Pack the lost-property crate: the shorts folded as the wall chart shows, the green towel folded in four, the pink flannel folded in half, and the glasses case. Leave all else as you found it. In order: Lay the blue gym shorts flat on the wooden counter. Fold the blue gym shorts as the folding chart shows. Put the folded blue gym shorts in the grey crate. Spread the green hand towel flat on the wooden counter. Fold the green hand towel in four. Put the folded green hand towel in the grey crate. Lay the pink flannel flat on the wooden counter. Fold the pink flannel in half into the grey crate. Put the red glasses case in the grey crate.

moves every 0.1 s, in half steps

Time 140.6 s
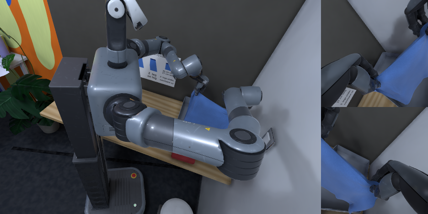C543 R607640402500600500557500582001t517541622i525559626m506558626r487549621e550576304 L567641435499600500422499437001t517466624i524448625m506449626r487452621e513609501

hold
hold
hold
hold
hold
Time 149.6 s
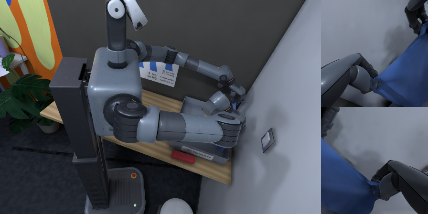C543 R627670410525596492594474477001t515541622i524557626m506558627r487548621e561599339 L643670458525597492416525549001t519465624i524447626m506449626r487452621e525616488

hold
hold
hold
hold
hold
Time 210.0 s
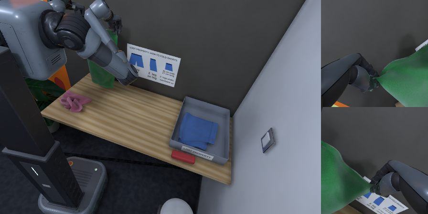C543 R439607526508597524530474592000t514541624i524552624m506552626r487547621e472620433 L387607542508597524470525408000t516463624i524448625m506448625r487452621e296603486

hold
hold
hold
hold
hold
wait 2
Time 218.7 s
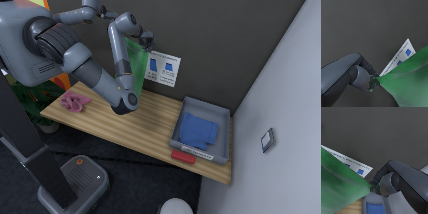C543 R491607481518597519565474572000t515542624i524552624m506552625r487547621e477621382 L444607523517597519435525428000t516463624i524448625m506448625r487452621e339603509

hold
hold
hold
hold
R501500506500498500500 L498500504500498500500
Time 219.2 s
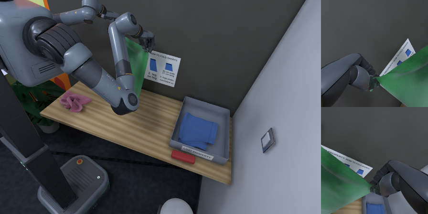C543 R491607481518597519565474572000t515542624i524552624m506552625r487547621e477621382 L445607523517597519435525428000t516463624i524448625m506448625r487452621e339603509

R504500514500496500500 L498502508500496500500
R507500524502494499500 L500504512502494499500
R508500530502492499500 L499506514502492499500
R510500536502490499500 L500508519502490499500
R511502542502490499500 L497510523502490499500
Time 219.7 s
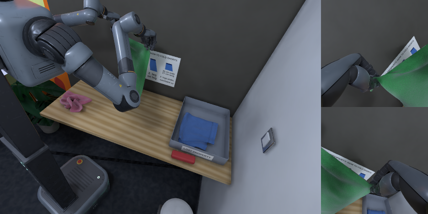C543 R493607488517596520560474576000t515542624i524552624m506552626r487547621e478620386 L444608526516596521440526425000t516463624i524448625m506448625r487452621e339603509

R512502544502490499500 L497510523502488499500
R511502542502488499500 L497512523502488499500
R513502541502488499500 L500512519501488497500
R513502539503488501500 L501512518501488497500
R513502539504488500500 L501512518502490499500
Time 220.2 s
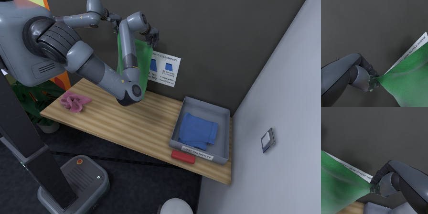C543 R497608501515596524551472582000t515542624i524552624m506552626r487547621e480617392 L444612533515596524450528418000t516463624i524448625m506448625r487452621e340605508

R512502540503488498500 L501512521503490498500
R513504541503490498500 L502512520503488498500
R512506544503490498500 L501512521502488499500
R514510547503488498500 L501512521502490499500
R515510549503488498500 L502514522503490498500
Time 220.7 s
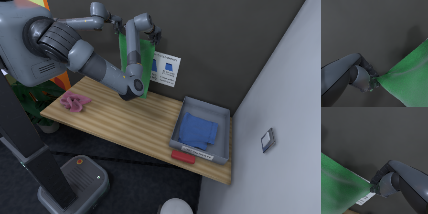C543 R500610513514595527541470586000t515541624i524552624m506552626r487547621e481615399 L445615539514595528458531414000t515463624i524448625m506448625r487452621e342605507

R514514547503490501500 L503514521503488498500
R513516546504490500500 L503514521503488501500
R513520541503488498500 L504516519502488499500
R511522535503488498500 L502518515503490498500
R507522524504490500500 L501520509503490498500
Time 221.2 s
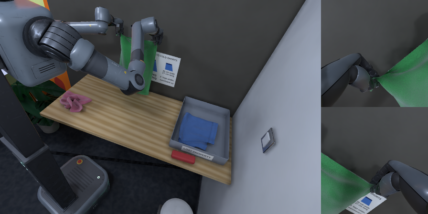C543 R504614524512595530533467589000t514541624i524552624m506552626r487547621e481613405 L445620544512594531467533411000t515463624i524448625m506448625r487452621e345606506

R503526512504492500500 L500524504502492499500
R499534503502494499500 L500532500500494500500
R498542497497498499500 L498540497e495508496
R499544494 L497544495
R498542492498500501500 L497544495498500501500
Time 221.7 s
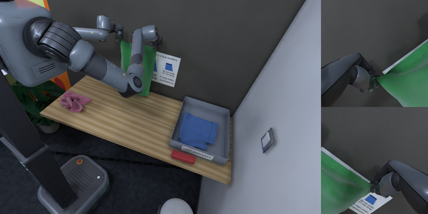C543 R504624525511594531529467590000t514541624i524552624m506552626r487547621e479615404 L445629544510594532471534410000t515463624i524448625m506448625r487452621e344609505

R496534489498500501500 L497536490496500500500
R495526484498500501500 L496528486496500500500
R494522478497500502500 L492522479497500502500
R494520474496500500500 L491520473497500502500
R491518468496500500500 L491518468496500500500
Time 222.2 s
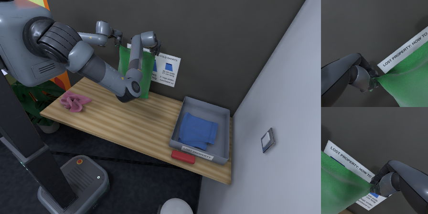C543 R502632519510595528530470591000t514541624i524552624m506552626r487547621e477618399 L444638538509596528471530409000t515463624i524448625m506448625r487452621e343612502

R487518466 L489518465496500500500
R487516461497500502500e501506462 L488518463497500502500
R486516457 L486518460497500502500
R485514455496498500500 L485516455497500502500e488510491
R484514454494498501500 L486514453497500502500e488510491
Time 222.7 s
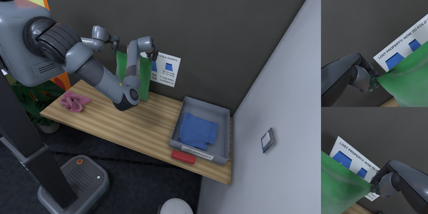C543 R498636508509596525529473592000t514542624i524552624m506552626r487547621e477621388 L440642527508596525470526408000t515463624i524448625m506448625r487452621e340616499

R483512452 L485512451496500500500e489512490
R483514452497500502500 L483514452
R483514452497500502500 L483514452497500502500
R485512451496500500500 L485514451497500502500
R486514453496500500500 L486516453497500502500
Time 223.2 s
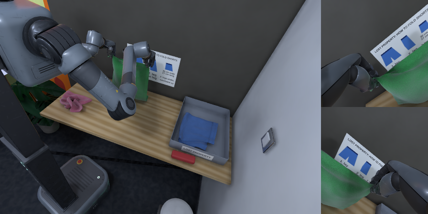C543 R494640495508597522530477593000t514542624i524552624m506552626r487547621e475622376 L436646514507597522470523407000t515463624i524448625m506448625r487452621e337620495

R485514455497500502500 L485516455497500502500
R486514457497500502500 L486516457494500501500
R486514460496500500500 L486516460e494508490
R487516461496500500500 L487516461497500502500
R487516461497500502500 L487516461497500502500
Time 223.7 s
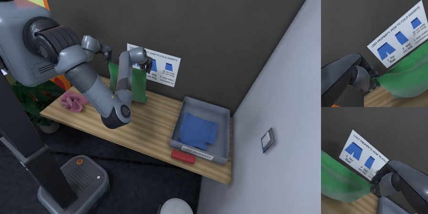C543 R490644484507598519531480593000t514542624i524552624m506552626r487547621e471622365 L432650503506598519470520407000t515463624i524448625m506448625r487452621e335623492

R487516461497500502500 L488516460497500502500
R488514460494498501500 L488516460497500502500
R488514460 L488516460496500500500
R487514461497500502500 L487516461496500500500
R486516460497500502500 L487516461497500502500
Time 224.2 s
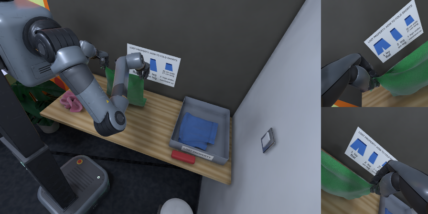C543 R487648474505599516530483594000t514542624i524552624m506552626r487547621e468621355 L429654493505599515469516406000t515463624i524448625m506448625r487452621e333627487

R486516460496500500500 L487514461497500502500e497508488
R487516461496500500500 L487516461497500502500e496506489
R488514460495500503500 L487516461497500502500e496508486
R488514460 L488516460496500500500e497510483
R487514461496500500500 L488514460496500500500e497510483
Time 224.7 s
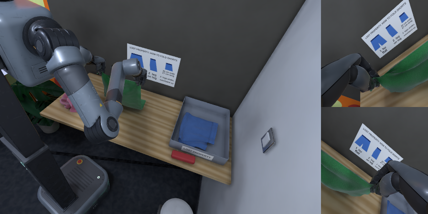C543 R484653462504599512531487594000t514542624i524552624m506552626r487547621e463618345 L425659481504599512469513406000t515463624i524448625m506448625r487452621e332629483

R488512463496500500500 L488512463497500502500
R491512468 L489510469497500502500
R491510477498500501500 L492510479
R494506485 L495508484
R499502494498500501500 L498504492498500501500
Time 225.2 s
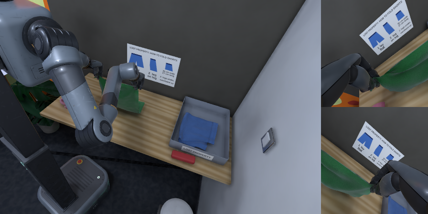C543 R481655455503599510531489594000t514542624i524552624m506552626r487547621e459616339 L423661474503599510469511406000t515463624i524448625m506448625r487452621e332631480

hold
R500500500
hold
hold
hold
hold
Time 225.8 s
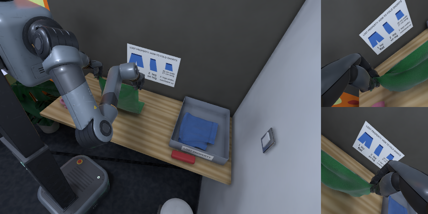C543 R481655455503599510531490595000t514542624i524552624m506552626r487547621e459616339 L423661474503599510469510405000t515463624i524448625m506448625r487452621e332631479

hold
hold
R500502500 L500502500
R500512500e503510501 L500512500e499512503
R500528500e503526501 L500528500e499528503
R500542500e500540500 L498542501e498540501
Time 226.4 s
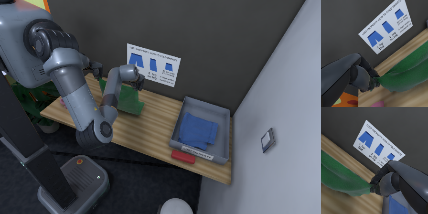C543 R481658455503599510531490595000t514542624i524552624m506552626r487547621e459618339 L423664474503599510469510405000t515463624i524448625m506448625r487452621e332634480

R500550500e497544499 L500550500e497542499
R500550500e497544499 L500550500e497542499
R500542500e500542500 L500542500e499542498
R500540500e500542500 L498540501e499542498
R500538500e502540499 L499540498e500542500
